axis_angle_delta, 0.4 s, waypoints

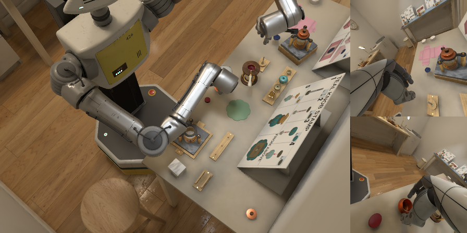R 415 242 29, 0 0 -100, -64 77 0, 29, tips 14 20 134, 17 82 135, 7 47 79, -11 43 71. L 453 473 161, 0 0 -100, 68 -74 0, 18, tips 16 -33 135, 25 -68 135, 7 -68 135, -11 -43 72. Base. Camera 888 -371 1301, -36 26 -89, 71 70 -8

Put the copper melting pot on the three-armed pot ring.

right position: 0.0 0.0 0.0; gripper: 2.4; thumb: 0.1 0.4 0.0; index: 0.0 -0.5 0.0; middle: 0.0 0.1 0.1; ring: 0.0 0.0 0.1
left position: 0.0 0.0 -0.1; rotation: 0.93 -0.17 -0.34 0.4; gripper: 1.9; thumb: 0.0 0.1 0.0; middle: 0.0 0.0 0.0; ring: 0.0 -0.1 -0.1
